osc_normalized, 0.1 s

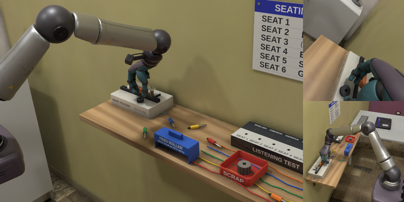R 609 -26 89, 0 0 -100, 0 100 0, 33, tips 15 23 124, 24 71 125, 6 71 125, -10 40 66, -22 39 59. Base. Camera -115 -1101 701, 52 72 -45, 79 -61 -8

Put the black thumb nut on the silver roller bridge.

[0.000, 0.000, 0.000, 0.000, 0.000, 0.000, 0.31, 0.000, 0.000, 0.000, 0.000, 0.000, 0.000, 0.000, 0.000, 0.000, 0.000, 0.000, 0.000, 0.000, 0.000, 0.000, 0.000, 0.000, 0.000]
